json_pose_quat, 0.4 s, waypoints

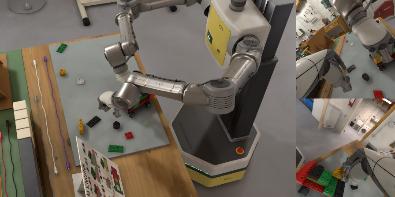R 564 143 113, -4 3 -100, -32 95 4, 10, tips 16 36 134, 26 61 137, 8 63 135, -11 46 60. L 684 228 161, 0 0 -100, -50 87 0, 12, tips 16 -31 122, 18 -71 124, 6 -47 80, -11 -44 71. Base. Camera 900 1288 1518, -22 -61 -76, -96 29 4
{"right": {"position": [0.564, 0.143, 0.113], "rotation": [0.016, 0.161, -0.987, -0.015], "gripper": 0.010, "thumb": [0.016, 0.036, 0.134], "index": [0.026, 0.061, 0.137], "middle": [0.008, 0.063, 0.135], "ring": [-0.011, 0.046, 0.060]}, "left": {"position": [0.684, 0.228, 0.161], "rotation": [0.001, 0.258, -0.966, 0.001], "gripper": 0.012, "thumb": [0.016, -0.031, 0.122], "index": [0.018, -0.071, 0.124], "middle": [0.006, -0.047, 0.080], "ring": [-0.011, -0.044, 0.071]}, "base": [0.000, 0.000, 0.000]}

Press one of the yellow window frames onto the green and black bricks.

{"right": {"position": [0.564, 0.143, 0.110], "gripper": 0.000, "thumb": [0.019, 0.059, 0.126], "index": [0.023, 0.047, 0.132], "middle": [0.007, 0.055, 0.131]}, "left": {"index": [0.017, -0.071, 0.124]}}
